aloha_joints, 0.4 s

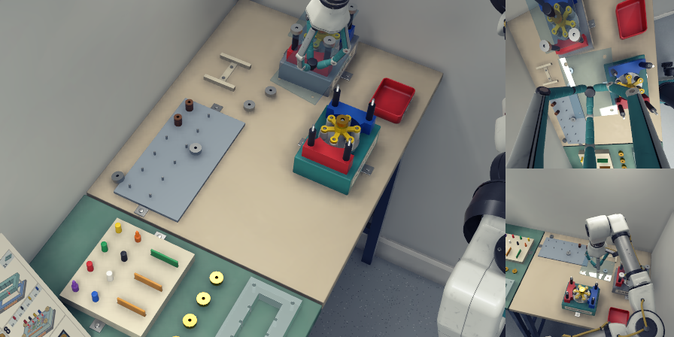R joints 129 64 -107 97 -83 97 73, 539 -344 192, 15 -7 -99, -73 66 -16, 15, tips 0 -13 197, 12 7 199, -12 8 199. Torso joints 281. Base. Camera 48 793 1439, 29 -53 -80, -85 -52 4
[2.248, 1.116, -1.859, 1.698, -1.444, 1.686, 1.278, 0.09, 0.000, -0.013, 0.197, 0.012, 0.007, 0.199, -0.012, 0.008, 0.199, 0.281, 0.000, 0.000, 0.000]

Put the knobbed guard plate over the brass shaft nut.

[2.295, 1.210, -1.833, 2.026, -1.397, 1.734, 1.453, 0.14, 0.000, 0.009, 0.189, -0.021, -0.011, 0.182, 0.020, -0.012, 0.182, 0.281, 0.000, 0.000, 0.000]
